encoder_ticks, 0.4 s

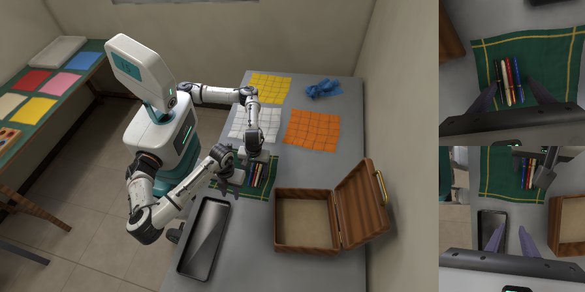R joints 125 47 -102 110 117 -95 -25, 393 -199 148, 0 0 -100, 100 -6 0, 40. L joints 86 11 -79 89 86 -100 -13, 442 -5 17, 0 0 -100, -100 1 0, 85. Torso joints 219. Base. Camera 621 -632 1052, -29 56 -77, 94 29 -15
3469,2581,892,3301,3377,962,1768,40,3028,2168,1145,3057,3026,911,1899,85,219,0,0,2048

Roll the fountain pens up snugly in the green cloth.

3469,2581,892,3301,3377,962,1768,40,3026,2171,1146,3076,3027,909,1916,81,219,0,0,2048
